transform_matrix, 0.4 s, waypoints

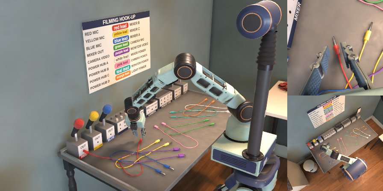R 547 136 60, 20 -46 -87, -92 -39 -1, 32. Base. Camera -361 1251 899, 57 -73 -39, -79 -61 -3
matrix: 0.339 -0.919 0.202 0.547 -0.796 -0.395 -0.458 0.136 0.501 -0.006 -0.866 0.060; gripper: 0.032
base: 0.000 0.000 0.000

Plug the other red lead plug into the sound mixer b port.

matrix: 0.367 -0.904 0.217 0.547 -0.783 -0.427 -0.452 0.133 0.501 -0.004 -0.865 0.022
